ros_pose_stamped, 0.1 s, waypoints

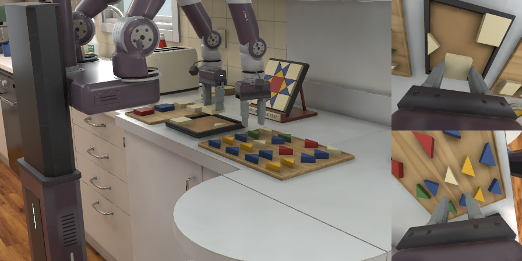R 406 -252 76, 0 2 -100, -95 31 0, 40. L 444 -2 77, 1 0 -100, 1 100 0, 57. Base. Camera -618 -1460 499, 54 80 -27, 82 -57 -4
right_pose: {position: {x: 0.4061, y: -0.2521, z: 0.0757}, orientation: {x: -0.586, y: 0.810, z: 0.006, w: 0.005}}
right_gripper: {position: 0.0405}
left_pose: {position: {x: 0.4440, y: -0.0016, z: 0.0771}, orientation: {x: 0.003, y: 1.000, z: 0.000, w: 0.003}}
left_gripper: {position: 0.0572}
base: {forward: 0.0000, left: 0.0000, turn_left: 0.000}

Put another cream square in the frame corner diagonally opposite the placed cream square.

right_pose: {position: {x: 0.4048, y: -0.2937, z: 0.0660}, orientation: {x: -0.696, y: 0.718, z: 0.001, w: 0.005}}
left_pose: {position: {x: 0.4672, y: -0.0509, z: 0.0647}, orientation: {x: 0.007, y: 1.000, z: -0.004, w: 0.007}}
left_gripper: {position: 0.0533}
base: {forward: 0.0006, left: 0.0002, turn_left: 0.000}
